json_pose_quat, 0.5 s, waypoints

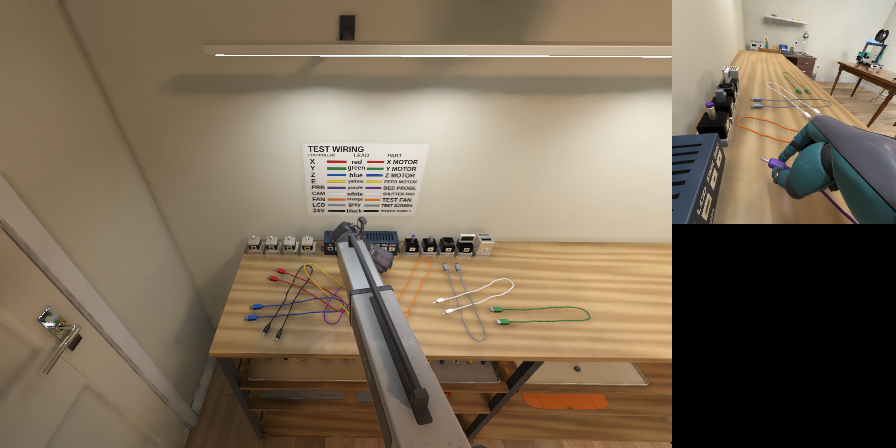R 695 -246 908, 33 -37 -87, -75 -66 0, 0, tips 16 40 122, 16 64 122, 7 33 72, -8 29 65, -17 31 58. Base. Camera 36 146 1704, 74 -23 -64, -30 -95 0
{"arm": {"position": [0.695, -0.246, 0.908], "rotation": [0.106, 0.879, -0.401, 0.235], "gripper": 0.000, "thumb": [0.016, 0.040, 0.122], "index": [0.016, 0.064, 0.122], "middle": [0.007, 0.033, 0.072], "ring": [-0.008, 0.029, 0.065], "little": [-0.017, 0.031, 0.058]}, "base": [0.000, 0.000, 0.000]}

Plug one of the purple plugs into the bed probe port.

{"arm": {"position": [0.684, -0.346, 0.914], "rotation": [0.053, 0.945, -0.194, 0.257], "thumb": [0.017, 0.057, 0.115], "index": [0.018, 0.048, 0.118], "middle": [0.007, 0.033, 0.070], "ring": [-0.008, 0.029, 0.064], "little": [-0.016, 0.031, 0.058]}}
